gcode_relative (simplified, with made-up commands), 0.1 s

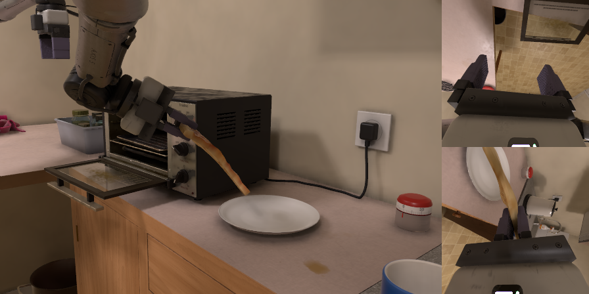R 506 -303 196, 79 -37 -49, 44 -21 87, 11. L 437 204 324, 0 0 -100, 0 -100 0, 94. Camera 128 -889 314, 60 77 -21, 79 -61 1

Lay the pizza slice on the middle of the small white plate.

T1 G91 G1 X20.7 Y-7.8 Z-8.5 A0.0 B0.0 C2.2 S9.5
